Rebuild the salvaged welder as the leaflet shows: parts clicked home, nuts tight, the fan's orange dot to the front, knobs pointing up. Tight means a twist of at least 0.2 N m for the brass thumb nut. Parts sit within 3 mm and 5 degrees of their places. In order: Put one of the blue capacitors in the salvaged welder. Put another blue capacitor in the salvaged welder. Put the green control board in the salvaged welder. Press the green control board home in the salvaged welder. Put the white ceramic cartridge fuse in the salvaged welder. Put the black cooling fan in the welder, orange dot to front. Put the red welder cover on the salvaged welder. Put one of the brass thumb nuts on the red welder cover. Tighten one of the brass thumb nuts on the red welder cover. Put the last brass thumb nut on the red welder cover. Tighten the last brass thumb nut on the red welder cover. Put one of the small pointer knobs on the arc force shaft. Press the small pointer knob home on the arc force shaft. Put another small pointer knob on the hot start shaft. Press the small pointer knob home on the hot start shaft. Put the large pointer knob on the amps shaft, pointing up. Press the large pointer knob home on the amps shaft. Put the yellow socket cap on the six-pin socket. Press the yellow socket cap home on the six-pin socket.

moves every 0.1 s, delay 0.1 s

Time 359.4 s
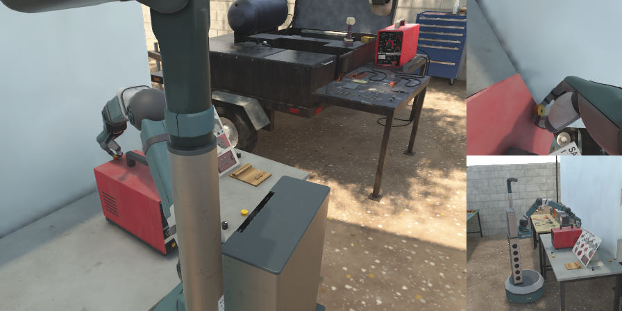C526 R394639533519594528417500556010t515529624i515564625m507544570e455562434

R501499501495508504500m500500497
R501499501495508504500i503482494m500500497
R501499500495508504500m500500497
R501499500495508504500
R501499500496506503500t504518495m500500497
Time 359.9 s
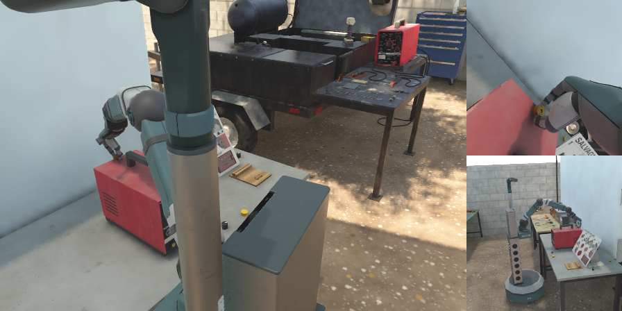C526 R394639534515598517426500567010t514529624i515564625m507544565e455563435

hold
hold
R501500500498504502500t505522492i504478492m500501500
R501500500497507504500t506535484i507466483
R501499500496508504500t507541479i508461478
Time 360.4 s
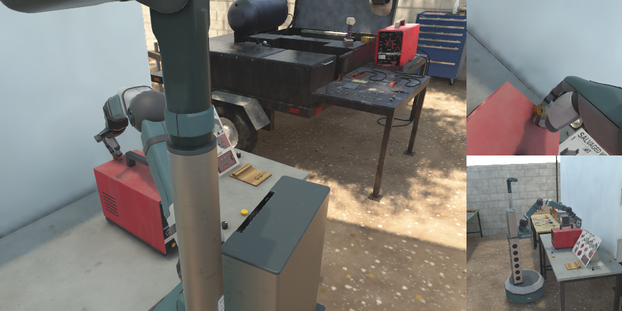C526 R394639534512599511431500573010t514530624i516564625m507545563e455564436

R501499501496508504500t507541479i508459477
R502499501497508505500t507537482i508462480m500500499
R502499501497508505500t506532486i506468485
R502499501497507504500t505525491i505474490m500501498
R502499500498506503500t505523492i504476491
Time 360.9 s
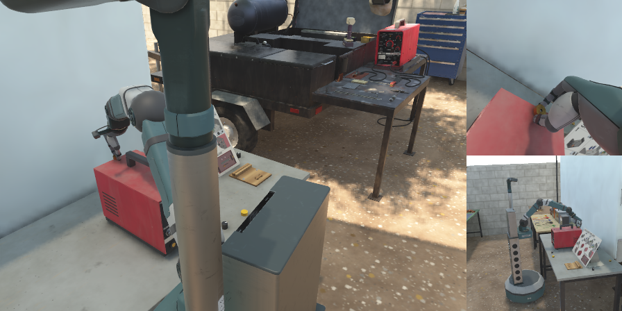C526 R394639534505600504442500582009t515531624i515563625m507545562e455564436

R501500500498506504500t504519494i503480493
R501500500497507504500t504521493i504477492m500499501
R502500500497508505500t504526490i505473489
R502500501497509505500t505530487i506469486
R502500500497508505500t506534484i507466483
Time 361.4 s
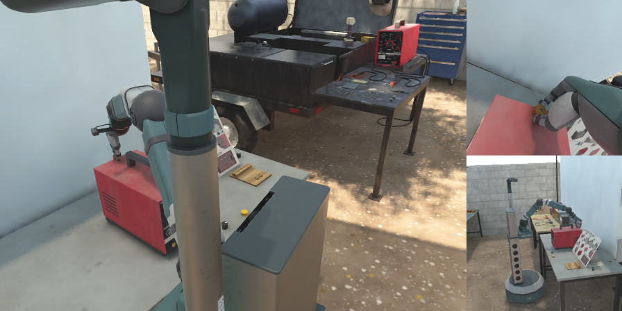C526 R394639534497600499453499588009t515531624i515563625m507545562e456564436

R502500500498507504500t507538482i508462480
R501500500499504503500t508541478i509459476
R501500500499502501500
hold
hold
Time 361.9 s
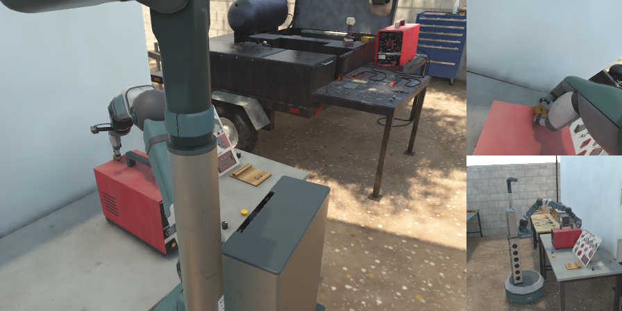C526 R395639534492600497461500592008t515531624i515563625m507545562e456564436

Rt506532486i507468485
Rt502511497i502488497
Rt500499500i500501500
Rt500497500i500503500
Rt500495500i500505500
Rt500494500i500505500m500499505
Rm500499506
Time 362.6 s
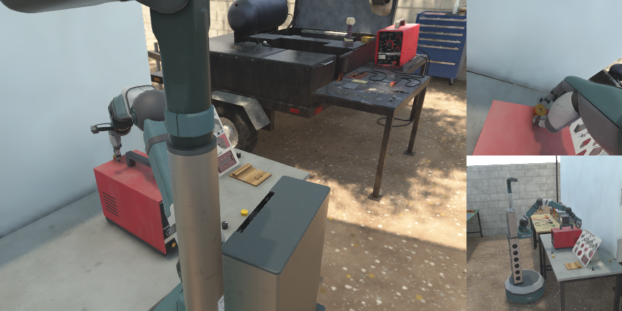C526 R395639534492600496461500592013t515528624i515567625m507545562e456564436

Rt501498501i500501500m499501507
Ri500499500m499500506
Rt501501500m500500502
Rm500500502
R499499500501497498500m500500502
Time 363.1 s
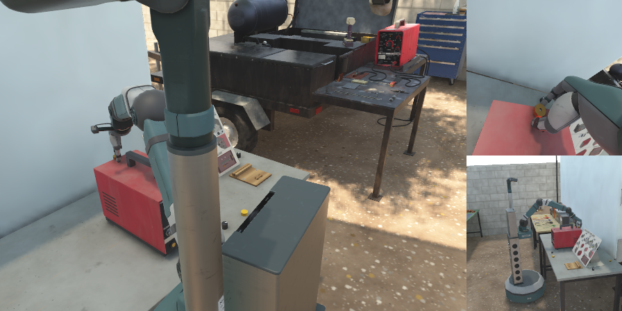C526 R395639534492600496461500592018t515524625i515570626m506544571e456564436

R499499500502494496500m500499503
R498499500503491495500m500500502
R497499499503491494500m500500502
R492499495502493496500
R488499491501496499500
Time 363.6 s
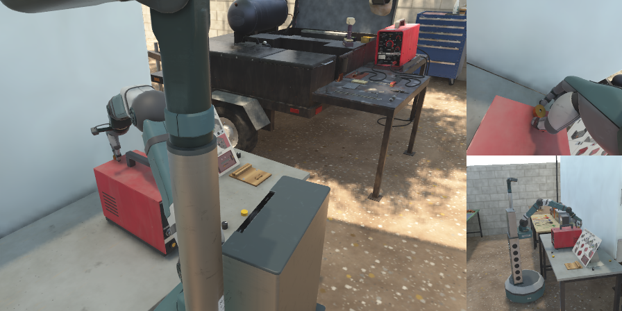C526 R394639534499600500451500587017t515525624i515569626m506544574e455564437

R493499489500498500500
R503499491
R517500502500502500500
R525500514500505500500
R516501520
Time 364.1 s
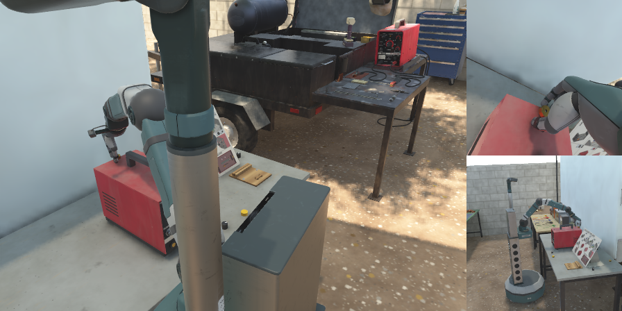C526 R394638530500600501448499586018t515525624i516572626m506544574e456562434

R500500520i500495499
R480500506500498500500
R473500490500495500500i500499500
R485499480t502502500
R502499480t505506500
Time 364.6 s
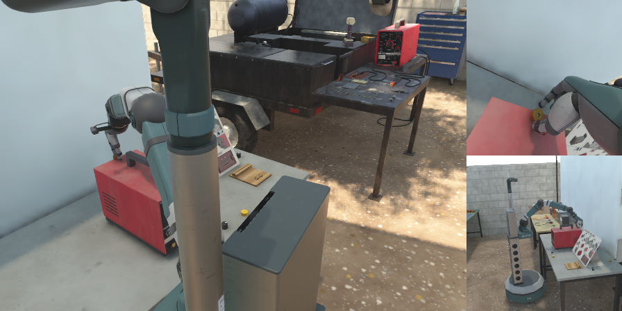C526 R392639535500600500448500586022t511519625i515569625m506544574e454566438

R520500494500503500500t501502500
R528500511500505500500
R516501520
R499500520
R480500506500498500500
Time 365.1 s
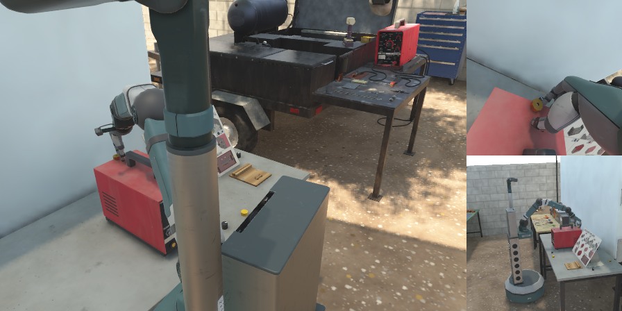C526 R398639535500600500451500587017t515525624i515570626m506544575e457563436

R473501489500496500500
R485499479500496500500
R502499481
R520500495500503500500
R527499511500505501500
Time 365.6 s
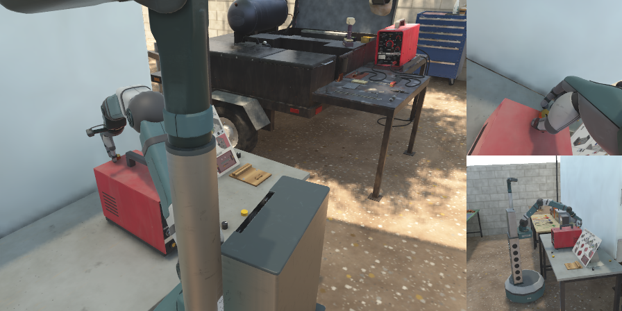C526 R392639531501600500447500585018t515524624i515569626m506544575e455563435

R516500520500504500500
R499500519
R480500506500498500500
R474501491500495500500
R488499487500497500500
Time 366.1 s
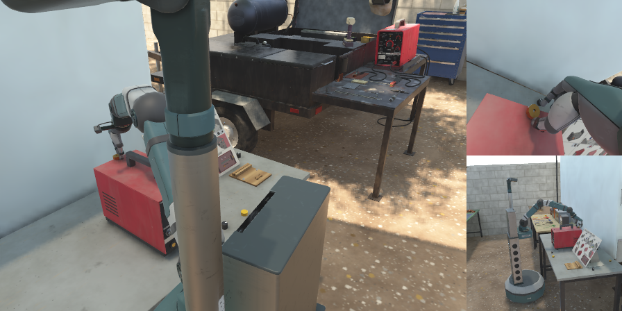C526 R394639537500600500450500587019t513522625i515569626m506544575e455566439

R505499493500500500500t505506500
R510500498
Rt500501500
hold
hold
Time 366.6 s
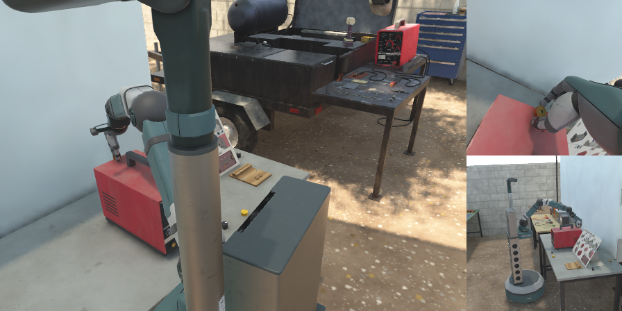C526 R394638533500600500449500586017t516525625i515569626m506544575e455564437

R501500500502496498500t500498500i500501500
R502501500505491495500
R501501500506488493500
R500501500506487492500
R500501500506488493500
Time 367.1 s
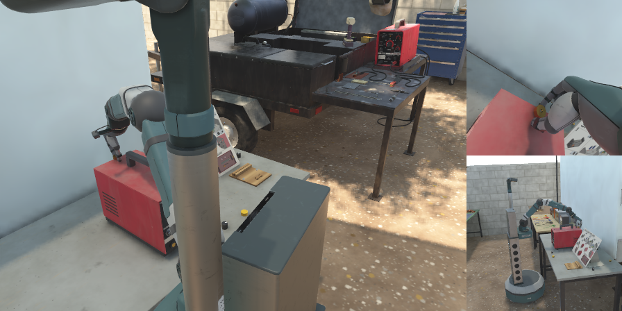C526 R394639533505600505442499581018t515523625i516570626m506544575e455564436

R499500499506489494500
R499500498506489494500
R499500498506489494500
R499500498506489494500
R499500498507489494500
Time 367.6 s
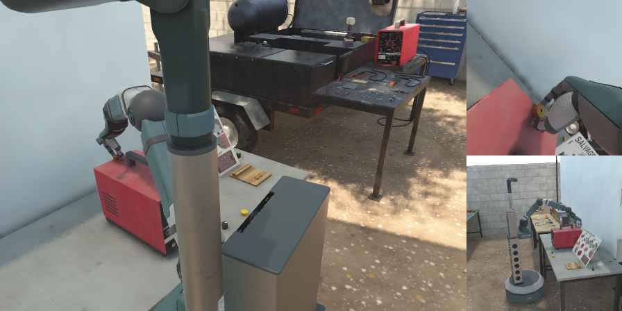C526 R394639534515597519424499565019t515523625i516570626m506544575e455563435

R500501499507490495500
R500500499506492496500
hold
hold
R500501500500500500500
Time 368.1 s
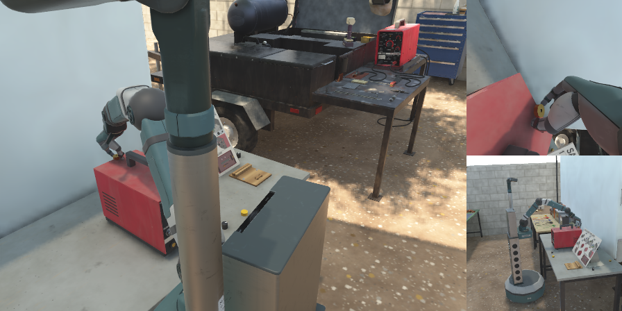C526 R394639533519593532415500552019t515523625i516570626m506544575e455562433

Rt500506500i500494500
hold
Rt500506500i500494500
Rt500505500i500498500
Rt500505500
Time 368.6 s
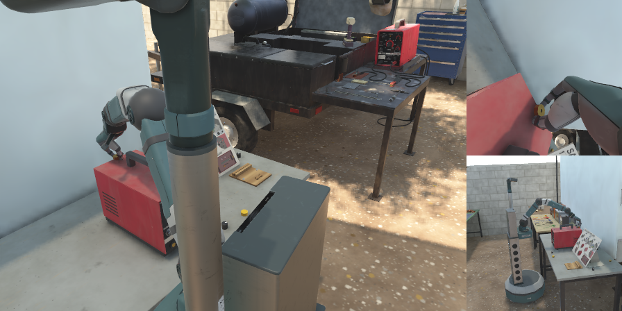C526 R394639533519593532415500552012t515528625i515566626m506544575e455562433

Rt500506498i501491497m500500499
R500500500t501513496i502483495m500500497
Rt502519493i503478492
R500499500499501501500m500500497
R501499500497504502500m500500497
R501499501495506503500m500500497
R501499501495508504500m500500497
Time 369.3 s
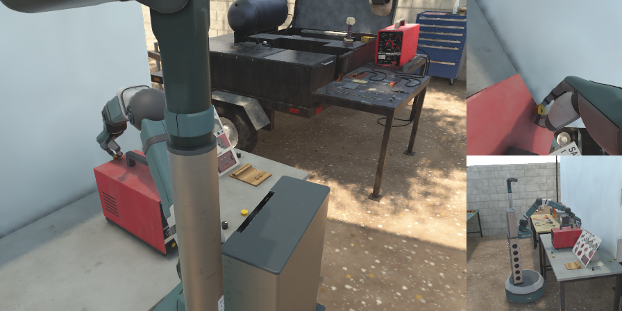C526 R394639533519594529417500556008t515531624i515564625m506544570e455562434

R501499501495508504500
R501499501495508504500m500500497
R501499501495508504500
R502499501495508504500
R502499501496507503500m500500497
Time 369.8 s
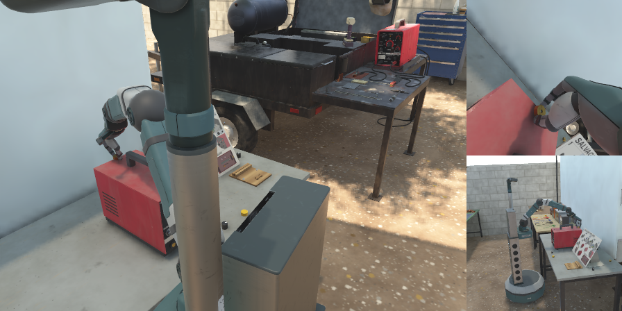C526 R394639533515597517426499567009t513530624i515563625m507544566e455563435

R502499501498504502500
hold
Rt506520494m500501498
R501499500
R502499500499502501500t507530487i506470487m500501500
R502499501497505502500t509542478i509460477
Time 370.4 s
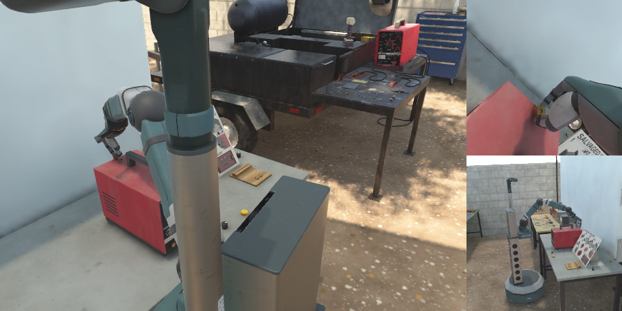C526 R394639534513598514429499571009t513530624i515563625m507545562e455564436

R502499501496507504500t509542477i509459476
R503499501496508504500t509542477i509459476
R503499501496508504500t510542477
R503499501497508504500
R503499501497507504500
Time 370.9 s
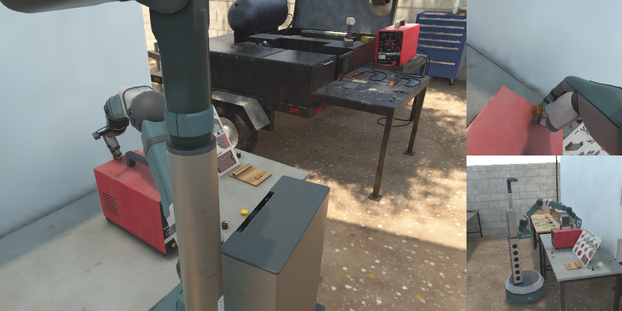C526 R394639533507600506439500579008t512532624i516563625m507545563e455564436

R503499501497507504500
R503499501497507504500
R503499501497507504500
R503499501497508504500
R503499501497508505500t513541477m500500499
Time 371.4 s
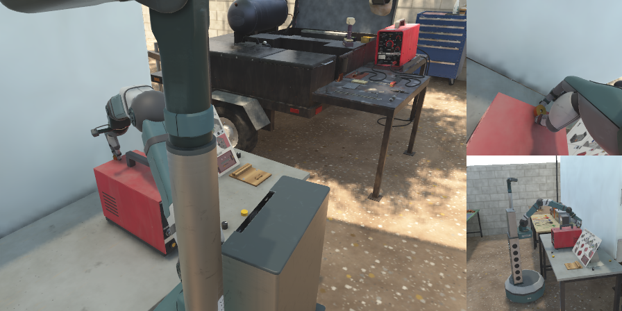C526 R394639534500600500449500586008t511532624i516563625m507545563e455564436

R504499501497508505500
R504499501497508505500
R503499501498506504500
R503499501499503502500
hold
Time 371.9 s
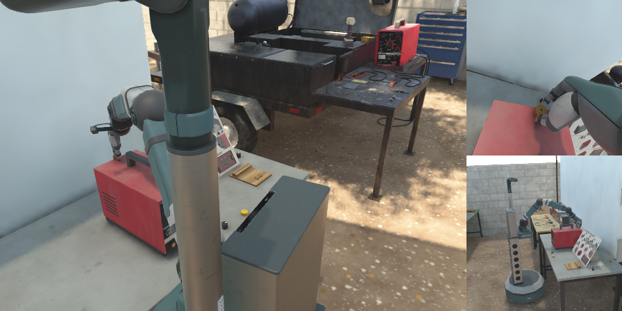C526 R394639534492600497460500592008t511532624i516563625m507545562e456564436

Rt514541477
hold
R502499500499502501500
R503499500499505503500
R503499501498508505500
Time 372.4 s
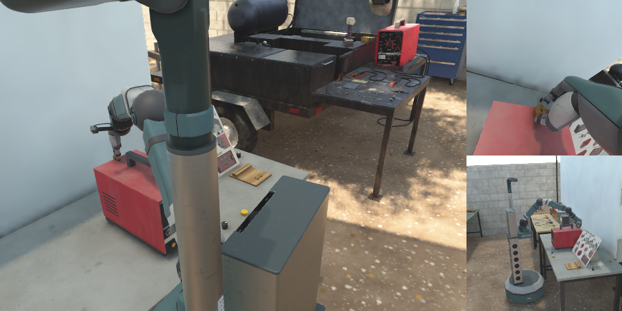C526 R394639534491600496462500592008t512532624i516563625m507545562e456564436

R504500501498509506500
R504500501498508506500
R503499501498508505500t514542477i508459477
R503500501498507505500
R504500500499507505500
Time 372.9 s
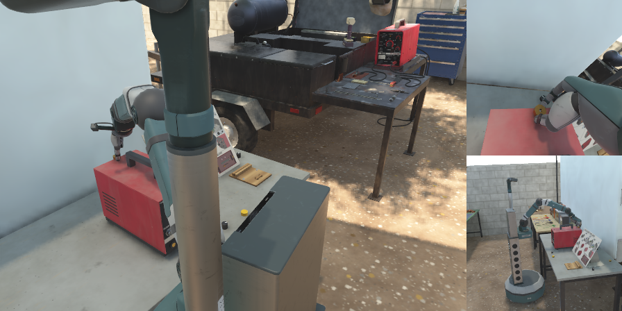C526 R395639534481598495475500597008t512532624i516563625m507545562e457563436

R504500500499507505500
R504500501498508506500
R504500501499508506500
R504500500499507506500
R503500501499506505500t515542476
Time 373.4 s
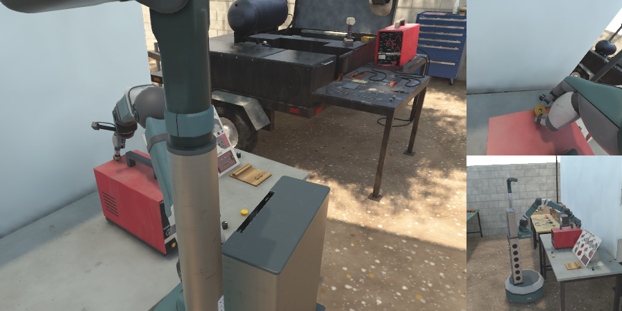C526 R395639534472596496486500599008t512532624i516563625m507545562e458561434

R503500501
hold
hold
hold
R503500501499504503500
R504500501499507506500t517542476
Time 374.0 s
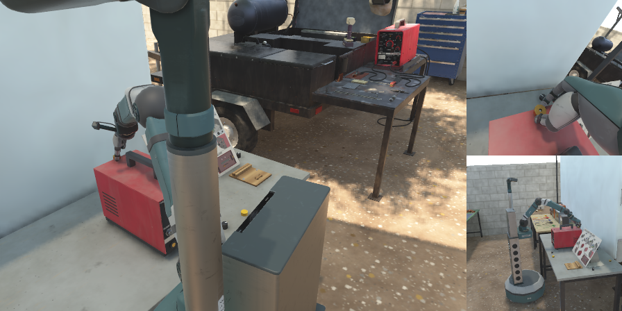C526 R395639533468595497490500600008t512532624i516564625m507545562e458561434

R504500501500508507500
R504501501500508507500
R504501501500507507500
R504501501500507507500
R504501501500507506500
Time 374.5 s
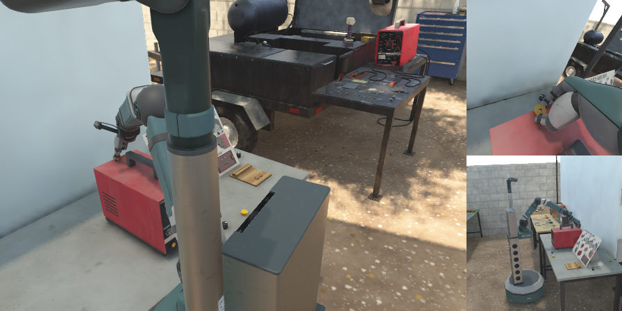C526 R395639533457590501502500600008t513532624i516564626m507545562e460559432

R504501501500506506500
R504501501500506506500
R504501501500507507500
R504501502500507508500
R503501501501506507500
